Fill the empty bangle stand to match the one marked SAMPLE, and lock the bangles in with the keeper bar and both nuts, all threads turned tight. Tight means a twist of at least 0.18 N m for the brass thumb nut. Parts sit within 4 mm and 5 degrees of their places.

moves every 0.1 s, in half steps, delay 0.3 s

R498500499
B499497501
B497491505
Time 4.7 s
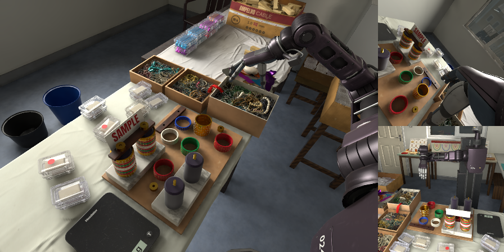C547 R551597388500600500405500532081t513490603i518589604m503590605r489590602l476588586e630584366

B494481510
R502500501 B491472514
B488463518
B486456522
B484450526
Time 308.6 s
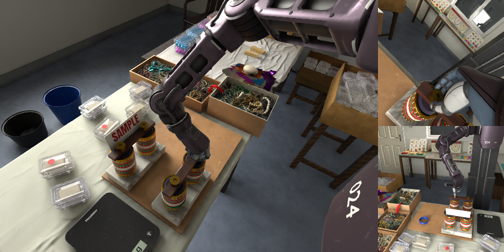C547 R513630342501600500589500455022t512521605i520556606m505555606r492534555l482533550e532537359

R499498497500572500500t505520493i498488496r500500498l500500498
R501498498502570501500t506523492i498486495m499489495r500500498l500500498
R501498498501560503500t506525491i497485495m499488495r500500498l500500498
R501498498499550502500r500500498
R501498498500544500500m500489495r500500498l500501498
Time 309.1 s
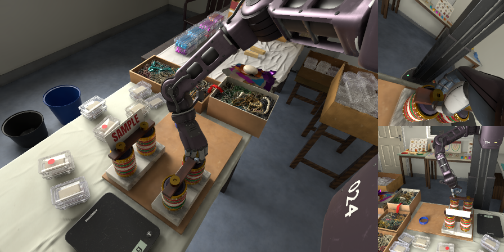C547 R513630342501600500549499413019t511523604i521554606m505554605r492534552l482533547e542538362

R501498498500544500500t506525490r500501498
R501498498500542500500
R502498497500542500500
R502498497502542501500e527490505
R502498497502542501500
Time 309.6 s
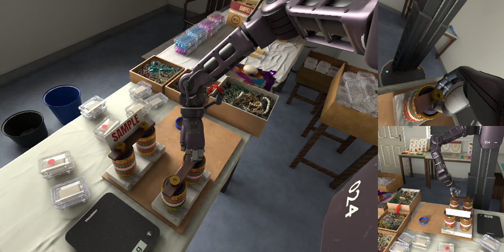C547 R513630342501600500508500400019t511523604i520554606m505554605r492534549l482534544e552537365

R502498497500542500500i498484494r500501499l500501499
R502498497500542500500
R502498497500544500500
R502498497500544500500
R502498497500542500500
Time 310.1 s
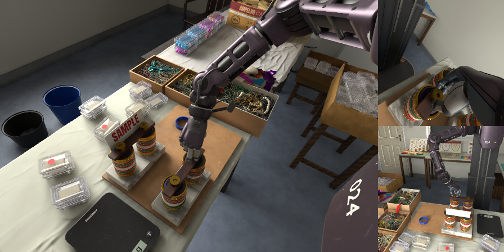C547 R513630342500600500469500405019t512523604i520555606m505554605r492535548l482534544e560535366

R502498497502542501500
R503498495502542501500t507525490r499501500
R503498495500542500500
R502498497500542500500
R500498496500542500500
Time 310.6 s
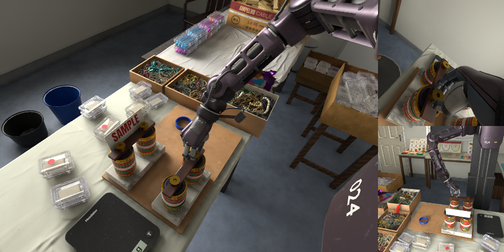C547 R513630342500600500432500427018t511523604i522554606m505554605r492535547l482535543e566534366

R501498494501542498500
R501498494501542498500
R501498494500542500500
R501498494500542500500e511510497
R501498494500542500500e521514496
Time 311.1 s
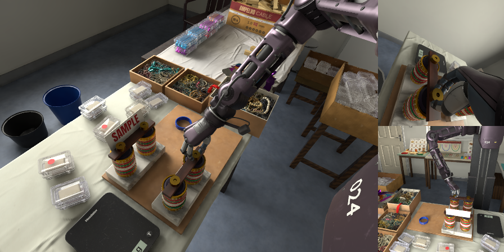C547 R513630342500600500411500455018t513523604i522554606m505553605r491536547l482535543e567531367

R500498496500542500500e522518495
R499498495500542500500t509525490i496484494m499490496e523520493
R500498496501544498500
R500498496501544498500
R499498495500540500500
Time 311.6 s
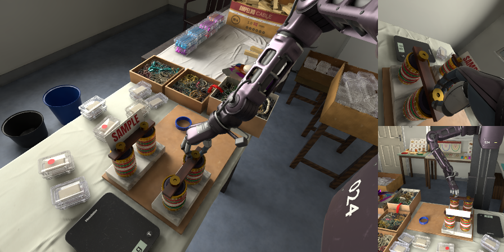C547 R513630342500600499400500492018t511523604i522554606m505554605r491536547l482535543e570533366

R500498496502528501500t512525490
R499498497500486500500
hold
hold
R499498497
